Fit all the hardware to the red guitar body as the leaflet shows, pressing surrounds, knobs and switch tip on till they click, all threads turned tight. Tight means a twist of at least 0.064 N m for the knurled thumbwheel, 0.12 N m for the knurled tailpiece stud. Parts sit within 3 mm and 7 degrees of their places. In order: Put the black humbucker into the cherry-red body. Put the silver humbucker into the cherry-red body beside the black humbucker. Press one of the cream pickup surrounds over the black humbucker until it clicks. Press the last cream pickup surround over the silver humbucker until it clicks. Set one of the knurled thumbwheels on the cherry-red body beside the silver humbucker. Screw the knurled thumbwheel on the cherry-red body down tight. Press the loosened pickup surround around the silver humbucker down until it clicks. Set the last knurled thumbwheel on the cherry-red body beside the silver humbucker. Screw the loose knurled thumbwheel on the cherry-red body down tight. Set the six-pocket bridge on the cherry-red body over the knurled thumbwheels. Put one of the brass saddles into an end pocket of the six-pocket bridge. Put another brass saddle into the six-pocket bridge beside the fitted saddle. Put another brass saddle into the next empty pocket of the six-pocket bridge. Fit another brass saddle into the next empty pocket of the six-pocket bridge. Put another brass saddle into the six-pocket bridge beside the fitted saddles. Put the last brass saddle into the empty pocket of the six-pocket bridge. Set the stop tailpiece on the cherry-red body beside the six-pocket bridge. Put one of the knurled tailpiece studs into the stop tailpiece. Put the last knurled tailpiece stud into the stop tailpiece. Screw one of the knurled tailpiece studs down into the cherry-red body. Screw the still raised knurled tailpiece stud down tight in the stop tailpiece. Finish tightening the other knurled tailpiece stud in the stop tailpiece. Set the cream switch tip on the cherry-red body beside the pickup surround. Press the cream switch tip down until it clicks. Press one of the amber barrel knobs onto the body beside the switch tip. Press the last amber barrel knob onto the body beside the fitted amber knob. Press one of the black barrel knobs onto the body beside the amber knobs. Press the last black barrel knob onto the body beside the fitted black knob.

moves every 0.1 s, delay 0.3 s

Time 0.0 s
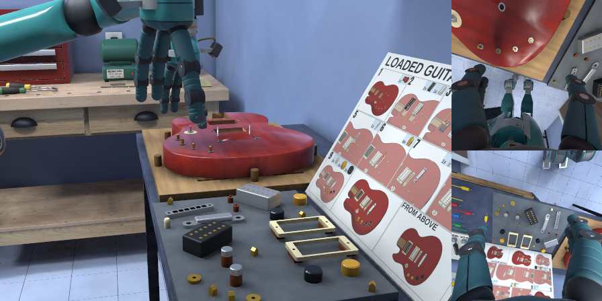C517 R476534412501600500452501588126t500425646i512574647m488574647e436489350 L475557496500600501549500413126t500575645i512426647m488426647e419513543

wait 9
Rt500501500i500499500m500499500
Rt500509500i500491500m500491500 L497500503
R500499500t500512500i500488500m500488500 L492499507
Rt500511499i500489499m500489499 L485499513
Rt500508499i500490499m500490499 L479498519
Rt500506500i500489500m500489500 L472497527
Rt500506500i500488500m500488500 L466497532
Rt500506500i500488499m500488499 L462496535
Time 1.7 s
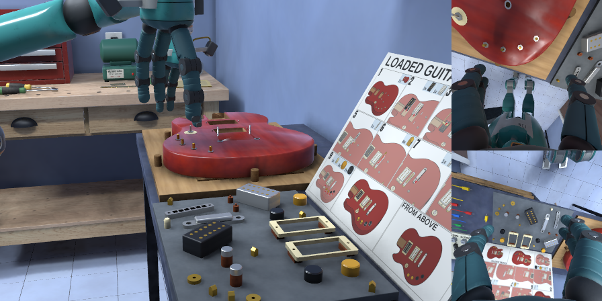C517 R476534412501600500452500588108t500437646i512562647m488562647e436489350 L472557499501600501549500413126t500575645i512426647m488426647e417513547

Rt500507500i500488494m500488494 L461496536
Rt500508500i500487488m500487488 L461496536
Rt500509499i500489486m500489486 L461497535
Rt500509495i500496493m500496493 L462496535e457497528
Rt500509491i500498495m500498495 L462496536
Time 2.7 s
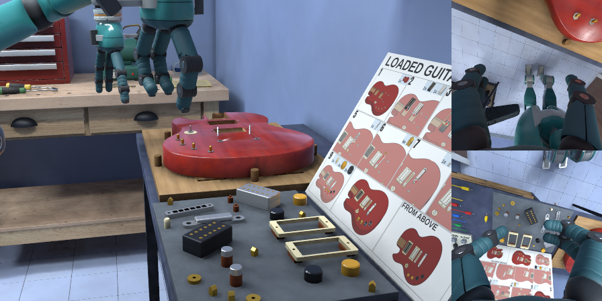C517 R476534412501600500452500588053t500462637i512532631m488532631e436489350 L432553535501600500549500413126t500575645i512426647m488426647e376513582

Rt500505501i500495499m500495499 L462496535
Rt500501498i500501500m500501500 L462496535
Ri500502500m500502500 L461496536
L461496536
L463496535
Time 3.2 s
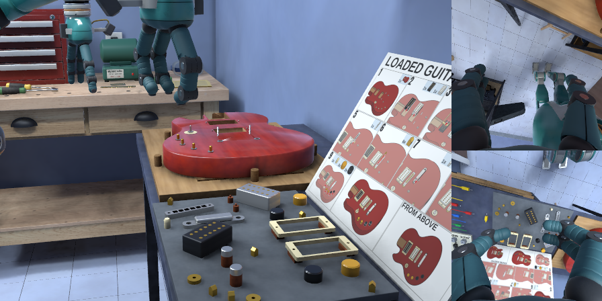C517 R476534412501600500452500588046t500467632i512530630m488530630e436489350 L411551555501600500549500413126t500575645i512426647m488426647e346513587

L465496533
L468497529e463497483
L475498523e474499487
L483498517e483500491
L491499509501500500500e492500496
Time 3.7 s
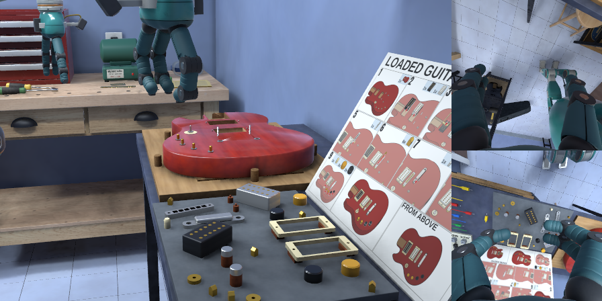C517 R476534412501600500452500588048t500467629i512532630m488532630e436489350 L390549573500600500549500413126t500575645i512426647m488426647e317510580

hold
hold
hold
hold
B501502498
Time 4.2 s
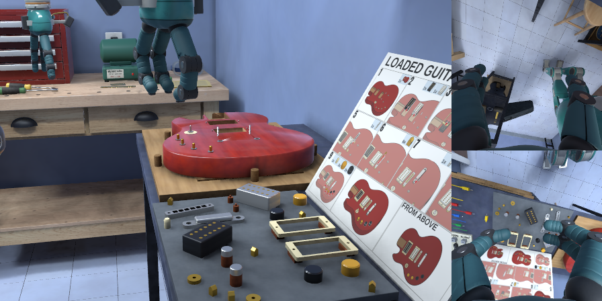C517 R476534412501600500452501588048t500467629i512532630m488532630e436488350 L381548581501600501549500413126t500575645i512426647m488426647e309509576

B503507496
B505512493
B507516490
B509520487
B511524484
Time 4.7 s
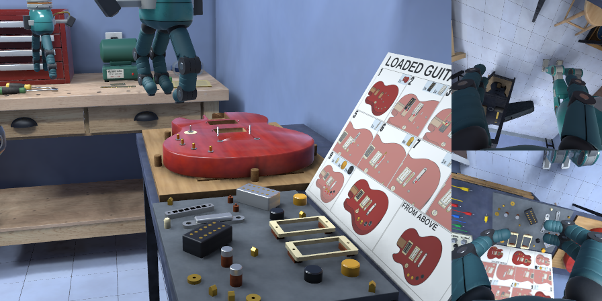C517 R476534413501600500453500588048t500467629i512532630m488532630e436488351 L382548582500600501548501412126t500575645i512426647m488426647e310509577

B513527482
B514530480
B515533479
B516535477
B517536476
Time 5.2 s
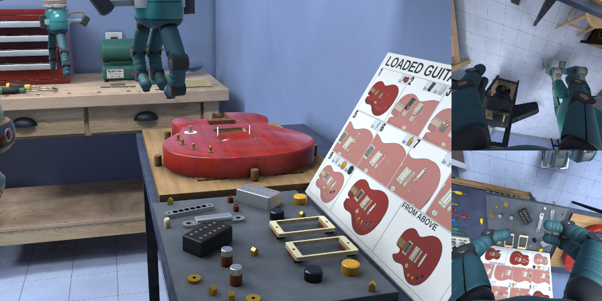C517 R473534420501600500458500591048t500467629i512532630m488532630e430488360 L389548595500600501543501410126t500575645i512426647m488426647e316509592

B517537476
B517537476
B517536476
B517535477
B516534478
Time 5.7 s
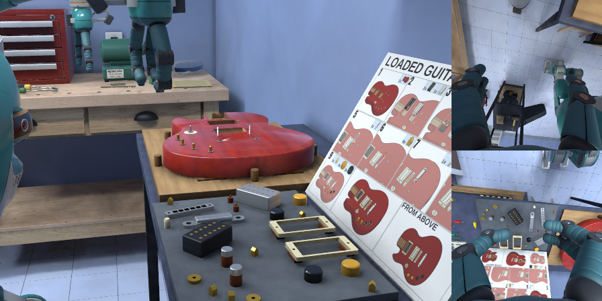C517 R469534432501600500466500594048t500467629i512532630m488532630e420488375 L401548613500600501535501406126t500575645i512426647m488426647e327509616

B515532480
B513529481
B512525483
B510522485
B508518488
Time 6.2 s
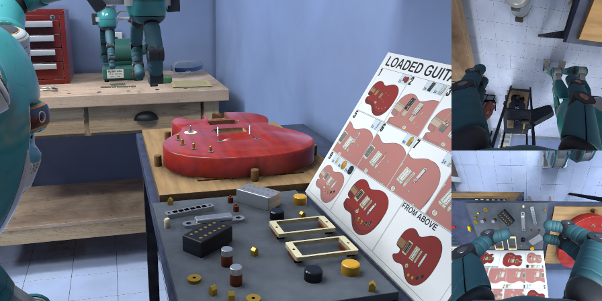C517 R466534443501600500474501597048t500467629i512532630m488532630e413488391 L414549629500600501527501404126t500575645i512426647m488426647e341509639

B506514491
B504509494
B502505497
hold
hold
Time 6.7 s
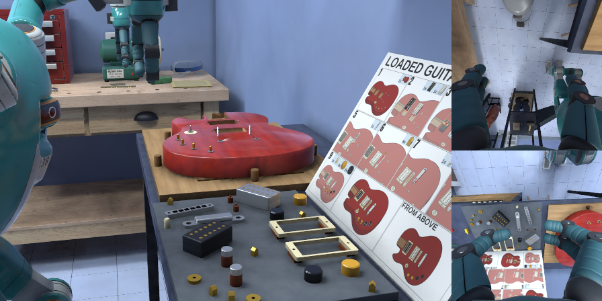C517 R465534449501600500478501598048t500467629i512532630m488532630e409488400 L421549638500600501522501402126t500575645i512426647m488426647e350509652

hold
hold
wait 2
R501501498
R503502495501499500500
R504503492501498499500
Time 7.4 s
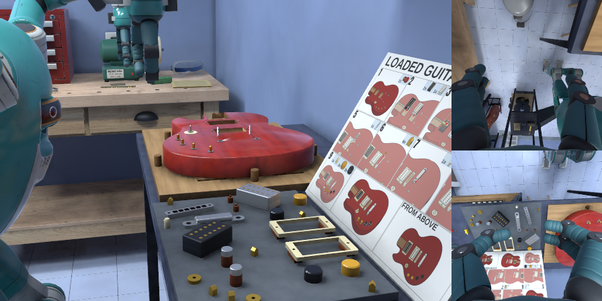C517 R465534449501600500479501598048t500467629i512532630m488532630e409488401 L422548638501600501522501402126t500575645i512426647m488426647e351509654

R506504490501498499500e497505495
R507505487501498499500
R508507485502497498500
R509510484502496498500e499512491
R511512482502495499500e501514491
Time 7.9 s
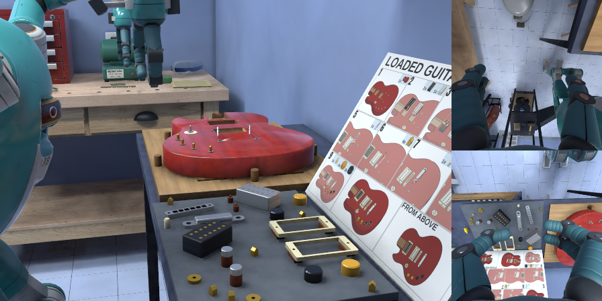C517 R467535446501600501477499597048t500467629i512532630m488532630e409491400 L422548638501600501522501402126t500575645i512426647m488426647e351509654

R512514482502494499500e502514491
R511516482501493499500e503515491
R511517483500492499500e504515492
R512520485500491499500e506516493
R512521487500490500500e507516493
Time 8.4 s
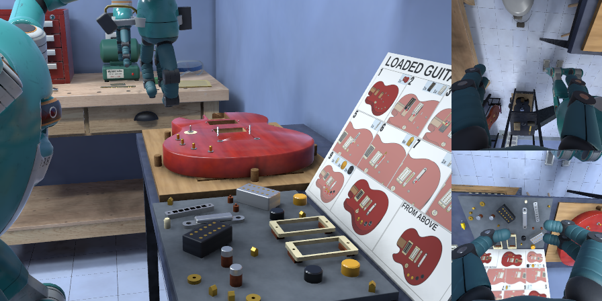C517 R472541437504600506469496595048t500467629i512532630m488532630e408497395 L422548638501600501522501402126t500575645i512426647m488426647e351509654

R512521488500490500500e507515494
R511522490499489500500e509514496
R511521492499489500500e510512497
R511520494498489500500e512510499
R510519495498489500500e511509500
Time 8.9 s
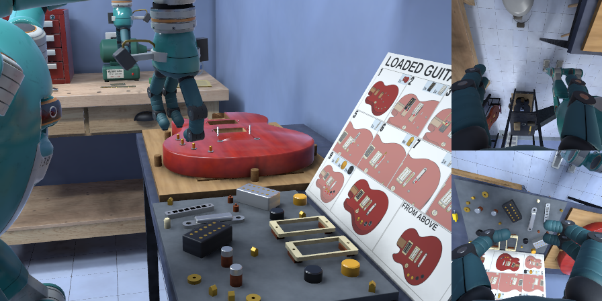C517 R479551429504600508453495588048t500467629i512532630m488532630e412505391 L422548638501600501522501402126t500575645i512426647m488426647e351509654

R508518496497489501500e510508500
R508515497497489501500e510505501
R507513497497490500500e509504501
R506511497498492500500e507504501
R505508499498493500500
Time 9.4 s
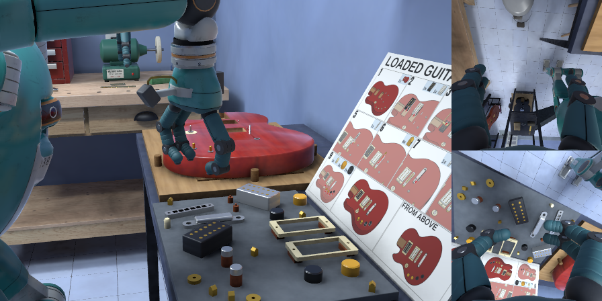C517 R484562426501600505436497576048t500467629i512532630m488532630e417511391 L422549638501600501522501402126t500575645i512426647m488426647e351510654

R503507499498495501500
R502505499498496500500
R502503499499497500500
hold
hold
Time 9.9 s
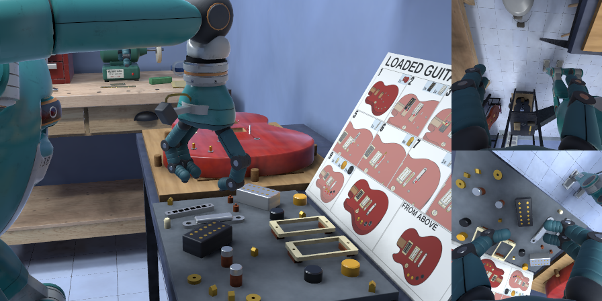C517 R488568424500600501425499566048t500467629i512532630m488532630e421512391 L422549638501600501522501402126t500575645i512426647m488426647e351509654

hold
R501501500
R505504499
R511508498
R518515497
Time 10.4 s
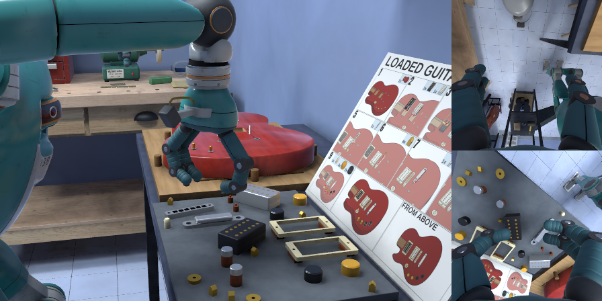C517 R488568424500600500423500564048t500467629i512532630m488532630e422513392 L422548638501600501522501402126t500575645i512426647m488426647e351509654

R522522497
R518527497
R510528498
R503522499
R500515500
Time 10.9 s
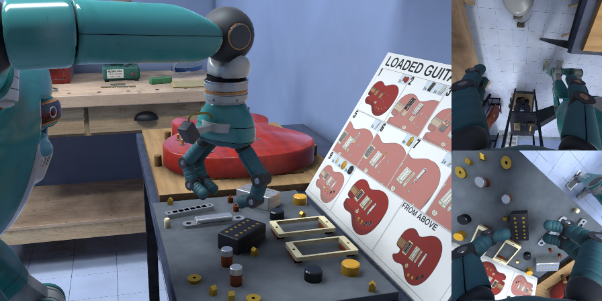C517 R495575423500600500423500564048t500467629i512532630m488532630e428514394 L422548638501600501522501402126t500575645i512426647m488426647e351509654

R500510500
R500507500
R500504500
R500502500
R500501500
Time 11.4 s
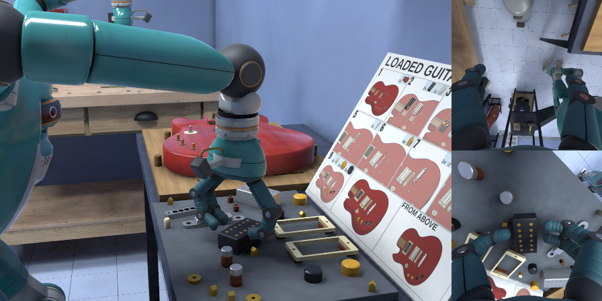C517 R498585423500600500423500564048t500467629i512532630m488532630e431516395 L422548638501600501522501402126t500575645i512426647m488426647e351509654

hold
hold
R503500503
R506500506
R506500505
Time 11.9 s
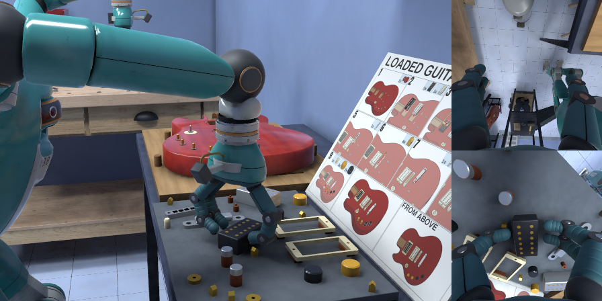C517 R498587423500600500423500564048t500467629i512532630m488532630e431516395 L422548638501600501522501402126t500575645i512426647m488426647e351509654

R504499503
R502499502
R501500502
hold
hold
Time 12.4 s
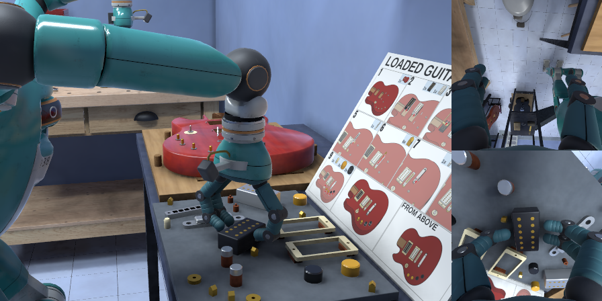C517 R500587425500600500423500564048t500467629i512532630m488532630e433517396 L422548638501600501522501402126t500575645i512426647m488426647e351509654

hold
Rt500504500i500495500m500495500
hold
Rt500504500i500495500m500495500
Rt500505500i500495500m500495500
Rt500505500i500495500m500495500
Rt500499500i500495500m500495500
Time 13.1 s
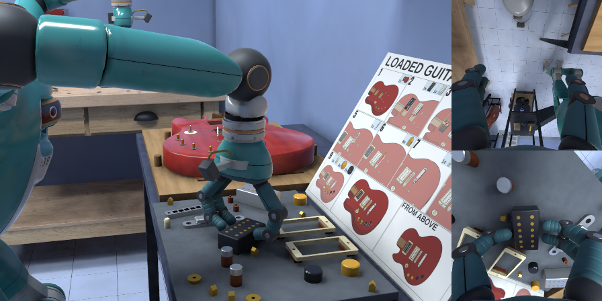C517 R500587425500600500423500564042t500470629i512529630m488529630e434517396 L422548638501600501522501402126t500575645i512426647m488426647e351509654

Rt500500499i500499500m500499500
Rt500504498i500498499m500498499
Rt500508497i500496498m500496498
hold
R500500500t500508497i500493498m500493498
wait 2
R500494500
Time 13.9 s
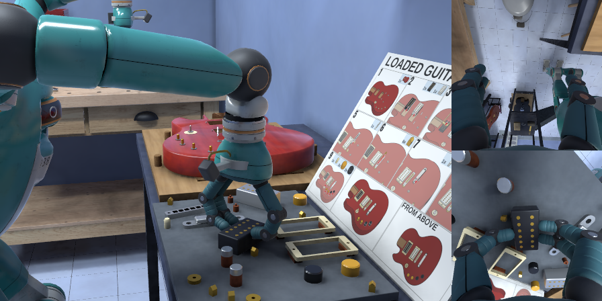C517 R500587425500600500423500564033t500474629i512524630m488524630e433517396 L422548638501600501522501402126t500575645i512426647m488426647e351509654

R500487500
R500478501
R500472504500499500500
R500472513500495500500
R499476523500491500500
R498480534500486500500
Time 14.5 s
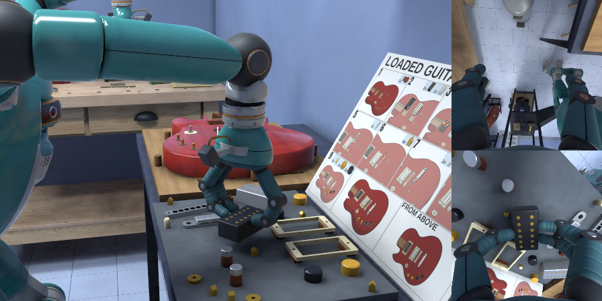C517 R500580425500600500423500564033t500474629i512524630m488524630e433516396 L422548638501600501522501402126t500575645i512426647m488426647e351509654

R497483543500482500500
R497485550500478500500
R497486552500475500500
R497487553500473501500e526496521
R496488553500472501500
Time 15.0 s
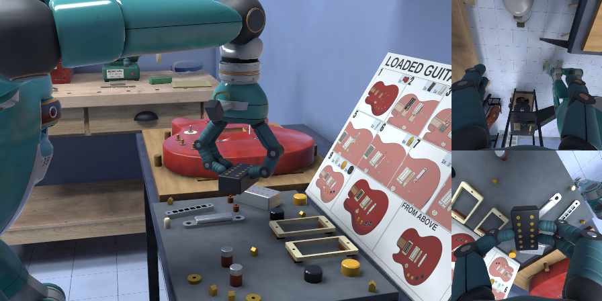C517 R499569442500600500410500543033t500474629i512524631m488524630e437515399 L422548638501600501522501402126t500575645i512426647m488426647e351509654

R497489553500471500500
R497490551500471500500
R497491550501471500500
R497492549501471500500
R497493549500471500500e522496534
